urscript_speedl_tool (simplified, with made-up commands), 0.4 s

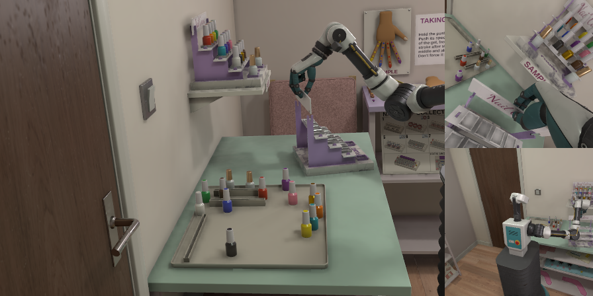R 233 440 1857, -7 100 1, -100 -6 -6, 0, tips 14 39 124, 23 53 125, 6 53 125, -10 43 56, -22 42 51. Base. Camera 691, -3 31 95, 100 8 0

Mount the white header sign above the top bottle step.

speedl(in_tool([0.003, -0.001, 0.017, 0.01, -0.03, 0.01]), a=5)
rq_move(255)
set_thumb([0.000, 0.000, 0.000])
set_index([0.000, 0.000, 0.000])
set_middle([0.000, 0.000, 0.000])
set_ring([0.000, 0.000, 0.000])
set_little([0.000, 0.000, 0.000])
set_base([0.000, 0.000, 0.000])
